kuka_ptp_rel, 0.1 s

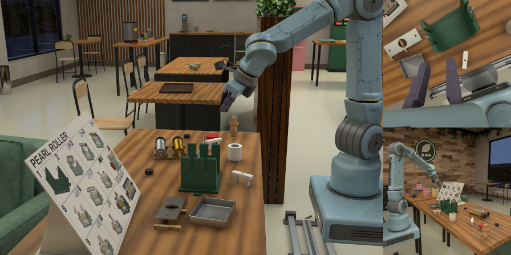R joints -39 -1 -21 121 -38 43 -139, 468 73 267, 48 -13 -87, -29 -96 -2, 26. Torso joints 496. Base. Camera 399 1298 547, 14 -95 -27, -99 -14 0

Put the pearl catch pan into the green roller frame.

PTP_REL {A1 -0.26, A2 2.48, A3 0.47, A4 -1.45, A5 2.18, A6 3.43, A7 2.91}
